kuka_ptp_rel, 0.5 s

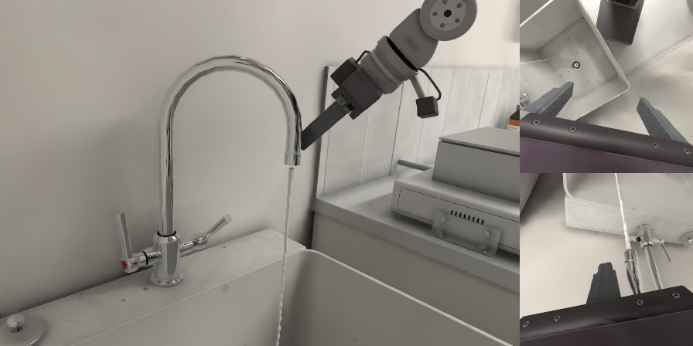R joints 42 50 115 -21 -29 -1, 475 -497 545, 61 -31 -73, 34 93 -11, 0. L joints -32 26 83 0 70 32, 407 -27 738, 0 0 -100, 0 100 0, 110. Torso joints 894. Camera 526 157 680, 3 -96 -29, -100 -4 5

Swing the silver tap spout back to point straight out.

R: PTP_REL {A1 1.52, A2 5.25, A3 -1.82, A4 -4.66, A5 -9.18, A6 4.89}
R: GRIP(0.3)
